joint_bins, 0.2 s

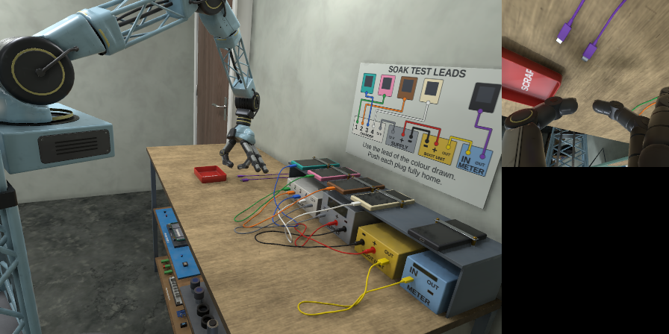R joints 3 58 12 86 -18 58 99, 725 29 75, -31 -13 -94, 16 -98 8, 23, tips 0 -24 158, 30 125 157, 0 22 160, -30 124 157. Torso joints 620. Base. Camera -139 -821 489, 71 63 -32, 68 -73 7

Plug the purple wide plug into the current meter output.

132 139 127 104 145 140 152 39 128 128 128 128 128 128 128 128 128 128 128 128 128 128 128 128
